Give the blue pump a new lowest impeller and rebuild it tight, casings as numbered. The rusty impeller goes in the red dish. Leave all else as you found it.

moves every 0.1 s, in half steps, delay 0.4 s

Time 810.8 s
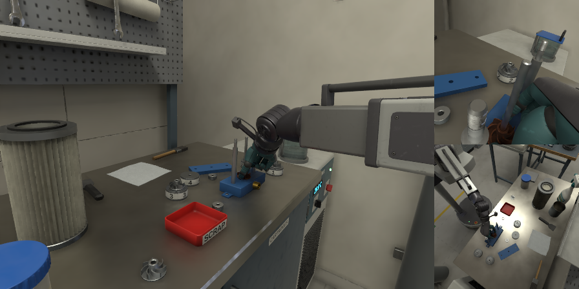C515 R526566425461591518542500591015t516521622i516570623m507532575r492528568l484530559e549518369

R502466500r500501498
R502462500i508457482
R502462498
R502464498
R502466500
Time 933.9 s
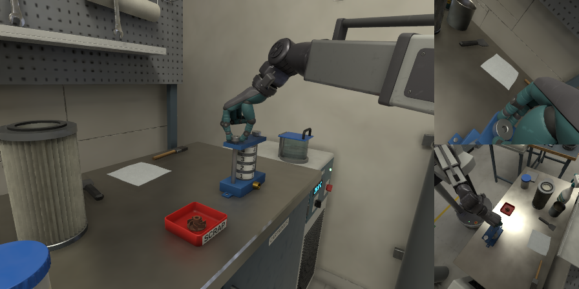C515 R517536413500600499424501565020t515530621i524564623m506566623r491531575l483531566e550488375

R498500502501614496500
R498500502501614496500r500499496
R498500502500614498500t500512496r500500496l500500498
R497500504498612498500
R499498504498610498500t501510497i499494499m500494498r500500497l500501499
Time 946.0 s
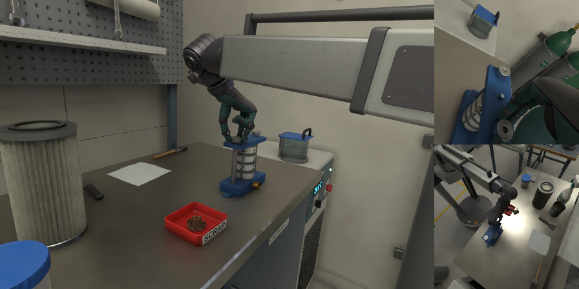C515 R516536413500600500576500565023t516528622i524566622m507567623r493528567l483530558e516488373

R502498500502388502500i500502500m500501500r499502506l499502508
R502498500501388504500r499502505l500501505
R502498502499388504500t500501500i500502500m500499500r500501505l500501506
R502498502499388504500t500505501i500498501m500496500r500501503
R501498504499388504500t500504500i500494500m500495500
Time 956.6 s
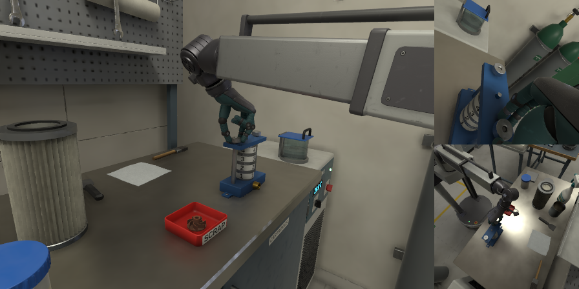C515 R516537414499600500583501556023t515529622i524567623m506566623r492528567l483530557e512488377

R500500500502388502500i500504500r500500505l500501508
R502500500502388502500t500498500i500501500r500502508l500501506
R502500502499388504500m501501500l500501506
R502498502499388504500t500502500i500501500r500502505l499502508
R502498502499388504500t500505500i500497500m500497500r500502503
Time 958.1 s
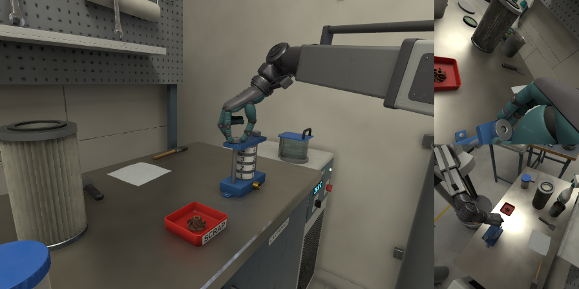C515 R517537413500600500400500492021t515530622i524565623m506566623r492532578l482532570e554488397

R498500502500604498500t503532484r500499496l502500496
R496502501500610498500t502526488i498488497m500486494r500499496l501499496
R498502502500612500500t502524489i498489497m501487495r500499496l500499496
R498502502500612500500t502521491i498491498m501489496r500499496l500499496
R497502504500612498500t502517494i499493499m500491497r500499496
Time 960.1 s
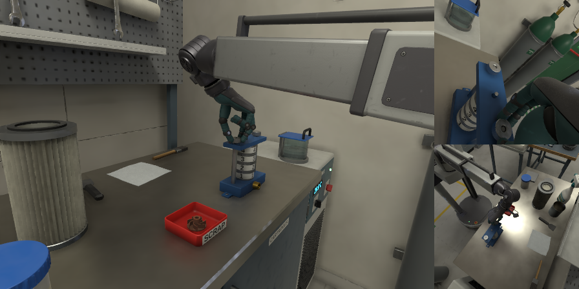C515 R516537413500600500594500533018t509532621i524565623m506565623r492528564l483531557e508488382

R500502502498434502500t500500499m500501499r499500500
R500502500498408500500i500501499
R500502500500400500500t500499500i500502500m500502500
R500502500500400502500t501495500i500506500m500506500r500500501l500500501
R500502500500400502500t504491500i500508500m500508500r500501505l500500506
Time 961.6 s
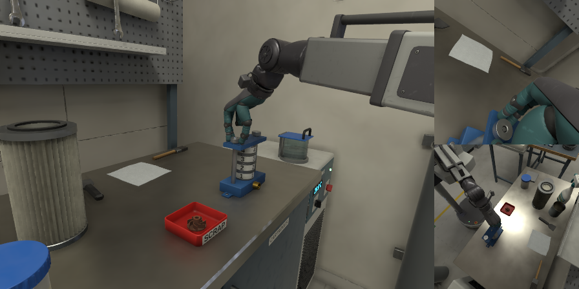C515 R517537413501600500426501567025t515527622i524567623m507568623r492532578l482532570e551489376

R500500500498592500500t502517494i498490498m500491497r500499496l502499496
R500500502500600500500t505517494m500491496r500499496l501499496
R500500502500602498500t507514495i498492498m500492497r500499496
R500500502500602498500t509510497i498495499m500494498r500499496l501499496
R502500502500604498500t510505498i498496499m500497498r500499496l501500496
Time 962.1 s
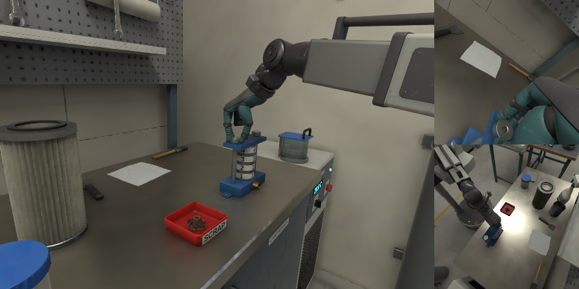C515 R516537413500600499443501582018t511531621i525563623m506565623r492531575l483531566e548489372

R498500502500604498500t510504499i498496499m500498499r500499496
R496500501500602498500t509503499m500499499r500499496
R498500502498602498500t507508498i498494499m500497499r500500497
R500498502498602498500t504514496i498491498m500493498l500500501
R500500502498600498500t503523491i498486496m499488496
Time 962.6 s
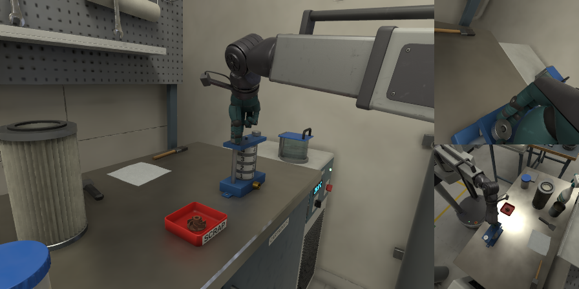C515 R517537413499600500533501595021t513529621i524564623m506565622r492529569l484531560e527489367

R500500502498574498500t501521492r500500497l500501500
R500498500498536498500t503516494i498491498m499489496r500500496l500500499
Rt507518493m499487495
Rl500500499
Rt507515494i498493498m499490496
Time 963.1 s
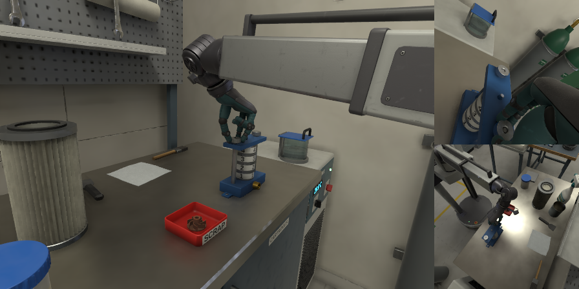C515 R516537414500600501593500537018t513531621i524561622m506567623r492529567l483531559e509488382

R501500496498498502500t503508498i499497499m500495498r500500499
Rt499500500i500501500m501500500r500500501l500500501
Rt500499500m500501500
R500500498500498500500
Rt500499500i499500500m500501500
Rt500499500i499501500m500501500
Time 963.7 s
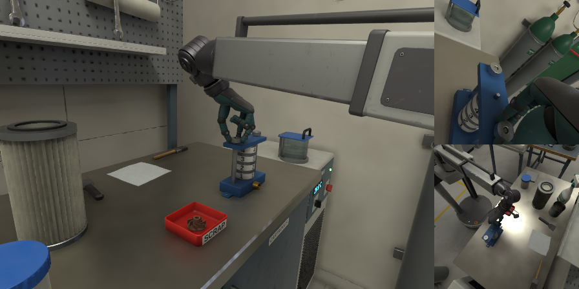C515 R516537414500600500594500533019t513530621i524561623m506567623r492529565l483531557e508488383

Rt500495500i499506500m500505500r500500501l500500501
Rt501492501i500515500m500507500r500500503l500501504
Rt502492501i499515499l500501506
R502498500t502496500i499508499m500502499r499502508l500501509
R502482500i499500500
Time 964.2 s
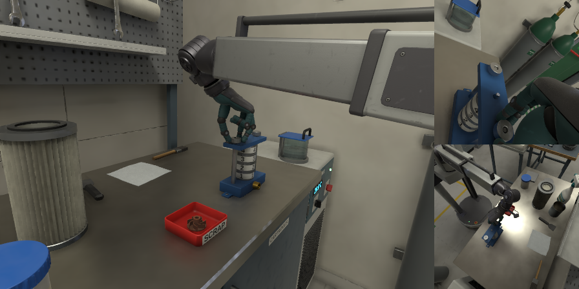C515 R516537414500600501594499534024t512528621i524564623m506570623r492529566l483531558e508488382

R501462496500498500500t501499500m500500499r499502506
R503452484500486500500t501495500i501502500m500504500l500501502
R506452471500472502500t500492500i501506500m500508500r500501502l500501502
R511454455500462502500t500491500i500508500m500509500
R513456448500456500500r500500501
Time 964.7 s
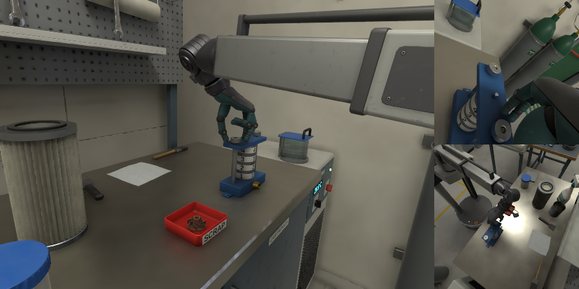C515 R516534413500600500594500534041t514521622i523577623m506575623r492530575l482532567e508485382

R511458445500454500500i500503500l500500501
R511460447500456500500l500500501
R509466457500462500500l500500501
R509476469500472500500
R505488485500486500500l500500501
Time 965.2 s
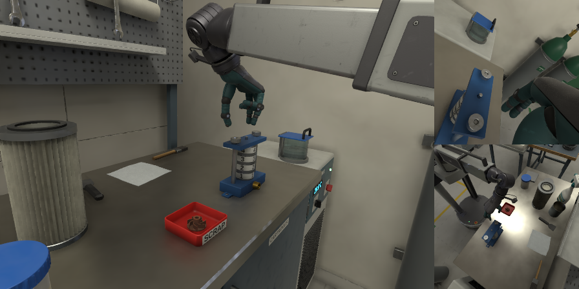C515 R519521403500600500579500561059t515511622i523584623m506585622r491531578l482533569e517475363

hold
hold
hold
R500500502
hold
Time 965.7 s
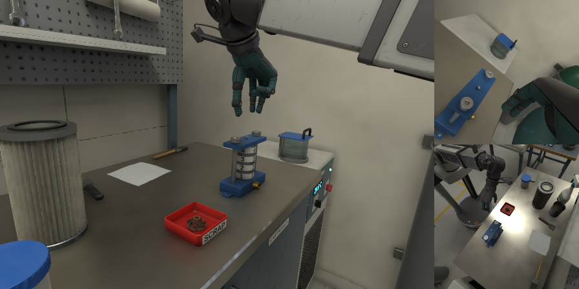C515 R521515394500600500561500579060t515510622i524585623m506585622r491531578l482532570e524471353

hold
hold
hold
hold
hold
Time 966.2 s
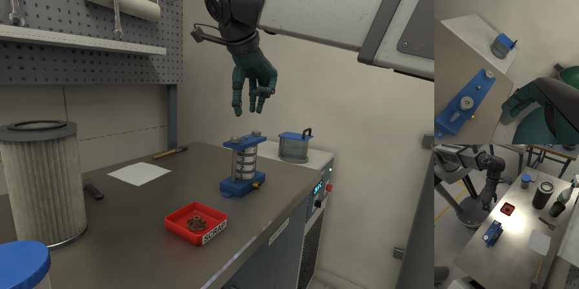C515 R521515394500600500561500579060t515510622i524585623m506585622r491531578l482532570e524470353

hold
hold
hold
hold
hold
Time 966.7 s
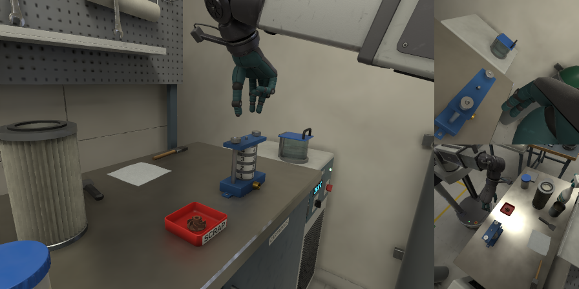C515 R521515394500600500561500579060t515510622i524585623m506585622r491531578l482532570e524470353

done
